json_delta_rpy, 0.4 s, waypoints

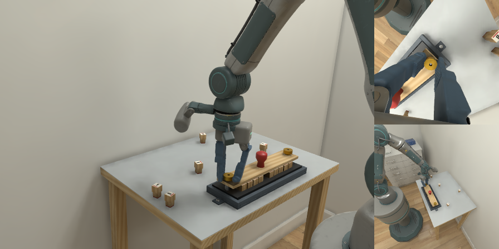R 437 -35 62, 0 1 -100, 93 38 0, 25. Camera -35 643 494, 63 -70 -34, -74 -67 2

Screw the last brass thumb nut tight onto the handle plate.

{"arm": {"position": {"x": 0.1, "y": -12.4, "z": -1.2}, "rotation": {"roll": -0.8, "pitch": -0.2, "yaw": -52.4}, "grip": 0.00}}
